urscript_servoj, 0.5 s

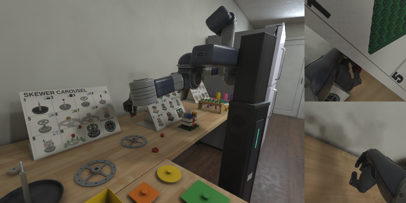R joints 43 99 -96 77 76 -56 42, 639 -229 152, 0 0 -100, 100 0 0, 5, tips 18 32 107, 18 62 108, 7 44 74, -10 40 66, -21 39 60. L joints 98 81 -98 117 63 -52 26, 412 365 76, 0 -1 -100, -100 0 0, 8, tips 18 -31 107, 18 -62 108, 7 -45 62, -10 -43 56, -22 -42 51. Torso joints 519. Base. Camera -425 758 373, 82 -54 -21, -54 -84 2
servoj([0.7472, 1.7197, -1.6822, 1.3435, 1.3288, -0.9777, 0.7259]) # right
rq_move(241) # right
set_thumb([0.018, 0.032, 0.107]) # right
set_index([0.018, 0.062, 0.108]) # right
set_middle([0.007, 0.044, 0.074]) # right
set_ring([-0.010, 0.040, 0.066]) # right
set_little([-0.021, 0.039, 0.060]) # right
servoj([1.7025, 1.4184, -1.7107, 2.0393, 1.1069, -0.9144, 0.4537]) # left
rq_move(235) # left
set_thumb([0.018, -0.031, 0.107]) # left
set_index([0.018, -0.062, 0.108]) # left
set_middle([0.007, -0.045, 0.062]) # left
set_ring([-0.010, -0.043, 0.056]) # left
set_little([-0.022, -0.042, 0.051]) # left
set_torso([0.519])
set_base([0.000, 0.000, 0.0000])

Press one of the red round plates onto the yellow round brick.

servoj([0.7498, 1.7194, -1.6818, 1.3452, 1.3292, -0.9766, 0.7248]) # right
rq_move(240) # right
set_index([0.018, 0.061, 0.108]) # right
servoj([1.7037, 1.4169, -1.7111, 2.0476, 1.0940, -0.9156, 0.4631]) # left
rq_move(255) # left
set_thumb([0.019, -0.040, 0.103]) # left
set_index([0.020, -0.053, 0.104]) # left
set_middle([0.007, -0.045, 0.063]) # left
set_base([-0.011, -0.048, 0.1289])
